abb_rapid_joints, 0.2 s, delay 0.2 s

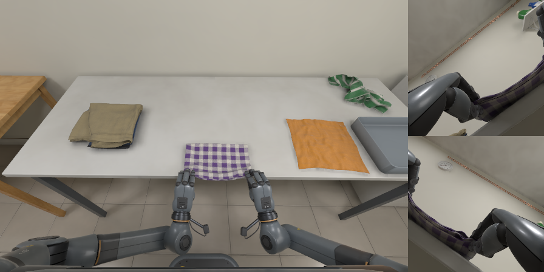R joints 0 49 -63 83 -113 -74 155, 429 -172 838, 93 17 -32, 31 6 95, 0, tips 16 35 125, 24 51 125, 6 52 126, -13 48 121. L joints 14 32 -82 77 -95 -86 135, 432 50 839, 95 -6 -32, -32 3 -95, 0, tips 17 -35 124, 24 -52 125, 6 -53 126, -13 -48 121. Torso joints 716. Base. Head 0 52. Camera 125 0 1464, 62 0 -78, 0 -100 0
T_ROB_R: MoveAbsJ [0.2,48.9,-62.9,82.9,-112.6,-74.1,155.3], vmax, fine, tool0;
T_ROB_R: g_MoveTo 0.1;
T_ROB_R: Set_thumb [16.2,35.0,124.8];
T_ROB_R: Set_index [23.8,50.9,125.0];
T_ROB_R: Set_middle [5.6,52.2,126.4];
T_ROB_R: Set_ring [-12.6,47.8,120.8];
T_ROB_L: MoveAbsJ [13.8,31.8,-82.3,77.0,-95.4,-86.2,135.0], vmax, fine, tool0;
T_ROB_L: g_MoveTo 0.5;
T_ROB_L: Set_thumb [17.2,-35.4,124.2];
T_ROB_L: Set_index [23.9,-52.2,125.4];
T_ROB_L: Set_middle [5.6,-52.6,125.6];
T_ROB_L: Set_ring [-12.6,-47.5,121.2];
Set_torso [715.9];
Set_base [0.0,0.0,0.0];
Set_head [0.0,51.7];

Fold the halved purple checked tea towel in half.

T_ROB_R: MoveAbsJ [-3.0,59.0,-58.6,102.9,-96.6,-57.6,141.5], vmax, fine, tool0;
T_ROB_R: g_MoveTo 0.0;
T_ROB_R: Set_thumb [19.3,58.7,116.7];
T_ROB_R: Set_index [22.9,38.8,120.3];
T_ROB_R: Set_middle [5.6,43.0,121.8];
T_ROB_R: Set_ring [-12.7,48.2,121.1];
T_ROB_L: MoveAbsJ [12.9,40.1,-78.5,97.4,-81.7,-74.2,120.6], vmax, fine, tool0;
T_ROB_L: g_MoveTo 0.0;
T_ROB_L: Set_thumb [19.1,-57.3,116.2];
T_ROB_L: Set_index [22.9,-37.6,119.3];
T_ROB_L: Set_middle [5.6,-45.0,121.8];
T_ROB_L: Set_ring [-13.1,-47.9,121.0];
Set_head [-0.2,51.7];
